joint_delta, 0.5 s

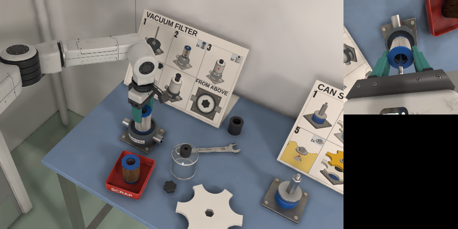R joints -27 79 90 67 -80 -86 -129, 905 -99 121, 0 0 -100, -100 2 0, 55. Torso joints 498. Camera 185 -575 1065, 60 31 -74, 51 -86 6

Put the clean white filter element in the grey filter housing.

R501497500498502502502514
